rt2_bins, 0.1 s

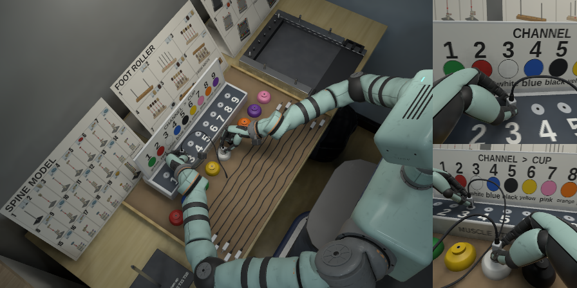R 520 -2 53, 17 67 -72, 98 -19 5, 2, tips 14 29 105, 13 48 106, 5 38 52. L 620 96 78, 20 -68 -70, -96 -28 0, 0, tips 14 -31 104, 14 -49 105, 6 -38 53. Base. Camera 161 461 1273, 29 -34 -90, -83 -56 -5

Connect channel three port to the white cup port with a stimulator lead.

0 127 128 129 128 128 128 255 127 125 129 128 133 129 128 128 128 128 128 129 128 128 128 255 127 136 130 127 119 130 128 128 128 128 128 128
